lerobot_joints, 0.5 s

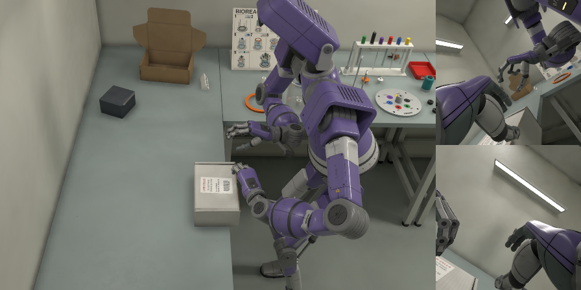R joints 33 29 -96 131 94 100 -101, 299 -32 978, 85 -5 -53, 53 -3 85, 59, tips 15 10 125, 23 84 125, 6 84 125, -10 40 66. L joints 35 74 -64 119 -6 32 45, 288 102 921, 15 -68 -72, -16 70 -70, 42, tips 15 -18 125, 21 -75 125, 4 -75 126, -12 -76 122. Torso joints 480. Base. Camera 579 1244 2137, -13 -73 -67, -99 13 4
{"right_j1.pos": 33.2, "right_j2.pos": 29.5, "right_j3.pos": -96.3, "right_j4.pos": 130.9, "right_j5.pos": 93.7, "right_j6.pos": 99.8, "right_j7.pos": -100.9, "right_grip.pos": 62, "right_thumb_x.pos": 14.6, "right_thumb_y.pos": 9.7, "right_thumb_z.pos": 124.8, "right_index_x.pos": 23.5, "right_index_y.pos": 84.0, "right_index_z.pos": 125.1, "right_middle_x.pos": 6.1, "right_middle_y.pos": 84.3, "right_middle_z.pos": 125.4, "right_ring_x.pos": -9.8, "right_ring_y.pos": 40.0, "right_ring_z.pos": 65.9, "left_j1.pos": 35.5, "left_j2.pos": 74.2, "left_j3.pos": -63.9, "left_j4.pos": 119.0, "left_j5.pos": -5.6, "left_j6.pos": 31.9, "left_j7.pos": 45.4, "left_grip.pos": 44, "left_thumb_x.pos": 14.6, "left_thumb_y.pos": -18.3, "left_thumb_z.pos": 124.7, "left_index_x.pos": 20.7, "left_index_y.pos": -75.1, "left_index_z.pos": 125.5, "left_middle_x.pos": 3.7, "left_middle_y.pos": -75.1, "left_middle_z.pos": 125.6, "left_ring_x.pos": -12.3, "left_ring_y.pos": -76.1, "left_ring_z.pos": 121.7, "t1.pos": 480.1, "forward.pos": 0.0, "left.pos": 0.0, "turn_left.pos": 0.0}

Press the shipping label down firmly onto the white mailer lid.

{"right_j1.pos": 33.3, "right_j2.pos": 29.5, "right_j3.pos": -96.3, "right_j4.pos": 130.9, "right_j5.pos": 93.8, "right_j6.pos": 99.7, "right_j7.pos": -100.9, "right_grip.pos": 62, "right_thumb_x.pos": 14.7, "right_thumb_y.pos": 9.7, "right_thumb_z.pos": 124.8, "right_index_x.pos": 23.4, "right_index_y.pos": 84.2, "right_index_z.pos": 125.1, "right_middle_x.pos": 6.1, "right_middle_y.pos": 84.5, "right_middle_z.pos": 125.4, "right_ring_x.pos": -9.9, "right_ring_y.pos": 40.7, "right_ring_z.pos": 65.3, "left_j1.pos": 42.4, "left_j2.pos": 65.3, "left_j3.pos": -70.1, "left_j4.pos": 109.8, "left_j5.pos": -8.0, "left_j6.pos": 32.0, "left_j7.pos": 47.0, "left_grip.pos": 44, "left_thumb_x.pos": 14.8, "left_thumb_y.pos": -18.6, "left_thumb_z.pos": 124.7, "left_index_x.pos": 20.6, "left_index_y.pos": -75.2, "left_index_z.pos": 125.5, "left_middle_x.pos": 3.7, "left_middle_y.pos": -75.2, "left_middle_z.pos": 125.6, "left_ring_x.pos": -12.3, "left_ring_y.pos": -75.8, "left_ring_z.pos": 121.6, "t1.pos": 479.9, "forward.pos": 0.1, "left.pos": 0.0, "turn_left.pos": 0.0}
